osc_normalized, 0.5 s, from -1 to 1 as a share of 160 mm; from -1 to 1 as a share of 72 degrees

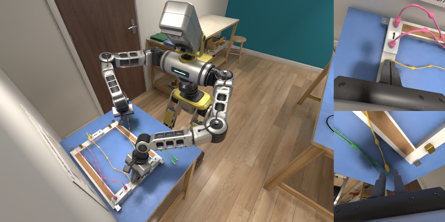R 394 -197 60, -23 -34 -91, 81 -59 2, 19. L 623 114 37, 45 -2 -89, -5 -100 -1, 1. Base. Camera 736 403 741, -55 -44 -71, -62 79 -1

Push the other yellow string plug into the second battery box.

[-0.049, -0.014, -0.051, -0.018, 0.030, 0.011, 0.65, 0.000, 0.000, 0.000, 0.000, 0.000, 0.000, 0.99, 0.000, 0.000, 0.000]
